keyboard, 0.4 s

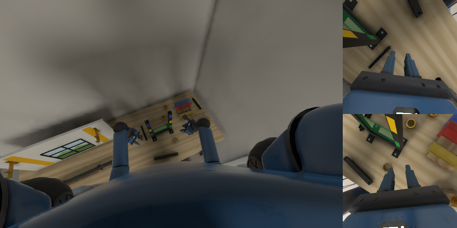R 87 856 341, -45 87 22, 43 -1 90, 32. L -232 876 253, 26 96 -6, -49 8 -87, 28. Base. Camera 989, 0 88 48, 100 0 0

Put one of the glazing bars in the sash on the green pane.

L> d5 f24 w35 k1 e15 j1 z10
